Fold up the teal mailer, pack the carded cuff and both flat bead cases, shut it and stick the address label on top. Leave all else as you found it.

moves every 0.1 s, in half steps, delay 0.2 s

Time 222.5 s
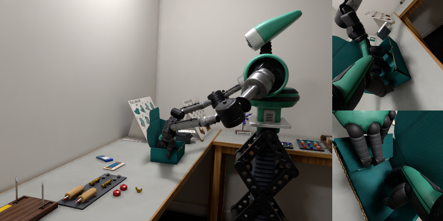C508 R509617670526596512409529470042t515518624i523574625m506576625r490540566l479539560e580545728 L509609642488596526484524404042t515474623i524417625m506417625r490460563l479461557e565541553

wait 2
Ri504526499 L495508496
hold
Ri504527499
L495508498
hold
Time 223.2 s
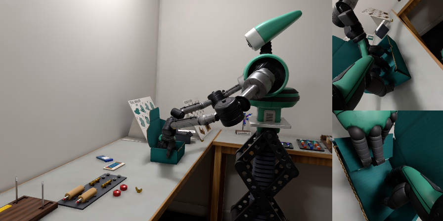C508 R509617670526596512409529470042t515518624i524574625m506576625r490540566l479539560e580545728 L508609642488597522484520403041t515474624i524417625m506417625r490460563l479461557e564540553

Ri503526500
L495508496
hold
hold
Ri503525500
L496508498t499499500
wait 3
Lt500499500
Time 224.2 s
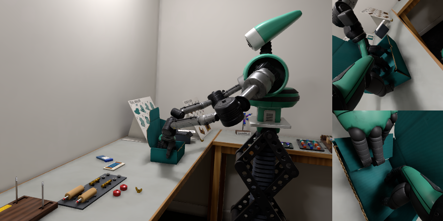C508 R509617670526596512409529470042t515518624i524574624m506576625r490540566l479539560e580545728 L509609642488597522484520403041t515474624i524418625m506418625r490460563l479461557e564541553

hold
Ri503524500
hold
hold
L496508498
hold
Ri503524501 L496508500
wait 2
Lt501498500
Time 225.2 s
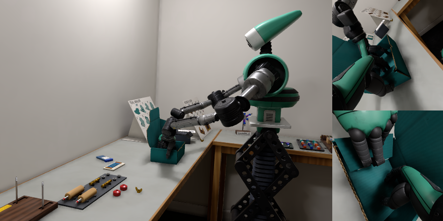C508 R509617670526596512409529470042t515518624i524574625m506576625r490540566l479539560e580545728 L509609642488597522484520403040t515474624i524419625m506419625r490460563l479461557e564541553

hold
hold
L495510496505500498500
L496514494510500498500
L495516491512500497500t500497499i499507500m500504500
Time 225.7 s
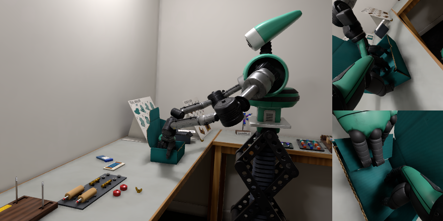C508 R509617670526596512409529470042t515518624i523574625m506576625r490540566l479539560e580545728 L508609642488597523484521404040t515474624i524419625m506419625r490460563l479461557e564541553

Ri503525500 L493514490514500498500t500496499i500506500m500503500
L494516489512500497500
L493518486510500498500
L494520484
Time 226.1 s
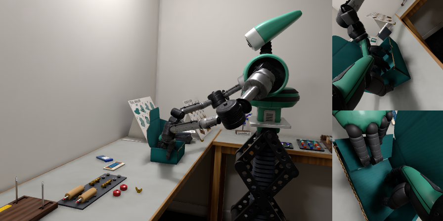C508 R509616670526596512409528470042t515518624i524574625m506576625r490540566l479539560e580545728 L508610641489594532484530406038t515472624i524419626m506419625r490459562l479461557e567544553

L494520484502500496500
Ri503525500 L492520483497500497500t500499500i499506499
L493520482i499507499m500504499
L493518482495498498500i499506499m500504499
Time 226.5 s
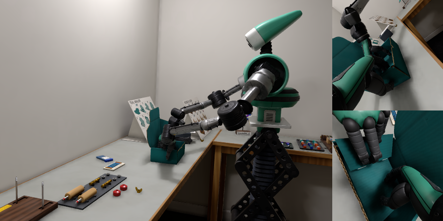C508 R510616670526596512409528470042t515518624i524575625m506576625r490540566l479539560e580545728 L508610641489593535483533407037t515470623i524418626m506418625r490459562l479461557e567544553

L493518482495498498500t500499500i499507500
hold
L494518484497498497500
L493518486
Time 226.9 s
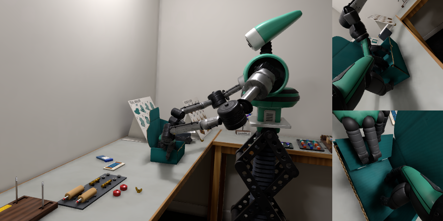C508 R510616670526596512409528470042t515518624i524575625m506576625r490540566l479539560e580545728 L508610640488594532484530406039t516469623i524415626m506416625r490459563l479461557e567544553

hold
L495504498501500498500
hold
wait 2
L494506495
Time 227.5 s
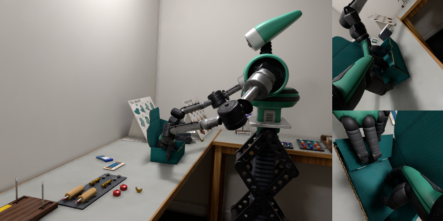C508 R509617670526596512409528470042t515518624i523574625m506576625r490540566l479539560e580545728 L508610640489594533484531406037t516469623i524417626m506418625r490459563l479461557e567544553

Ri504527499
hold
L493510492
L491516485496498498500
L491520481494498499500
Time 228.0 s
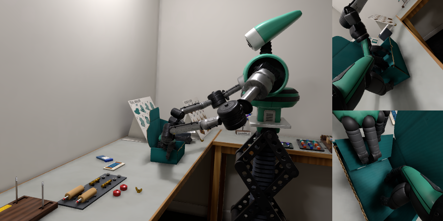C508 R509617670526596512409529470042t515518624i524574625m506576625r490540566l479539560e580545728 L508610640489594533484531406037t516469623i524418626m506418625r490459563l479461557e567544553

hold
hold
L491520485
Ri502524500
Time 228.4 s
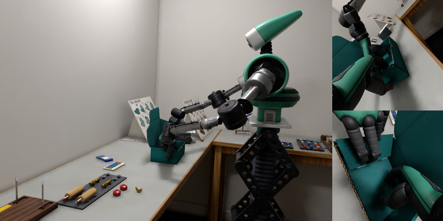C508 R510616670526596512409528470043t515518624i524576625m506576625r490540566l479539560e580545728 L508610639488594531483529406038t516469623i524416626m507417625r490459563l479461557e567544553

hold
hold
Ri502523500
hold
hold
Ri503523500
Ri503522500
hold
hold
Ri502521501
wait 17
Ri503521500
hold
hold
Ri503521501
hold
hold
hold
hold
hold
hold
hold
hold
Ri502521500
hold
hold
hold
hold
hold
hold
hold
hold
Ri502521501
L492518483501498494500
Ri502520501 L492516483505496494500
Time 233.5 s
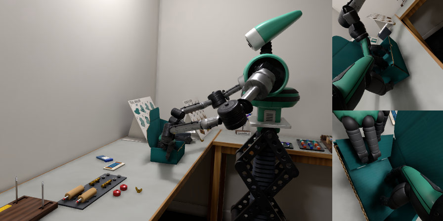C508 R510617670526596512409528470042t515518624i524575625m506576625r490540566l479539560e580545728 L508610639488594531483529406038t516469623i524416626m507417625r490459563l479461557e567544553

L492514483508496493500
Ri503521501 L491512485507498494500
L492512488506500496500
hold
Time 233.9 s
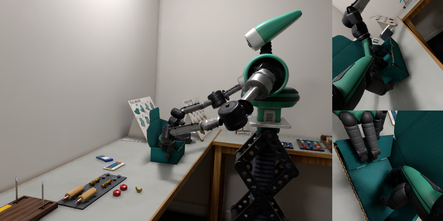C508 R509617670526596512409528470042t515518624i523574625m506576625r490540566l479539560e580545728 L508610638490593536485534407037t516469623i524417626m507417625r490459563l479461557e568545553

L495510491
Ri503523500 L495510491499498497500
L493508490
hold
